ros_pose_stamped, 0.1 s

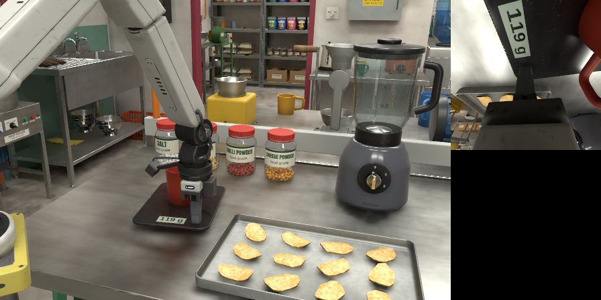R 502 170 891, 0 0 -100, 64 77 0, 0. Camera 209 -555 1307, 42 85 -32, 90 -44 0
pose: {position: {x: 0.5017, y: 0.1699, z: 0.8912}, orientation: {x: 0.341, y: 0.940, z: 0.000, w: 0.002}}
gripper: {position: 0.0000}

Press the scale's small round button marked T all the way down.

pose: {position: {x: 0.5017, y: 0.1699, z: 0.9007}, orientation: {x: 0.341, y: 0.940, z: 0.000, w: 0.003}}
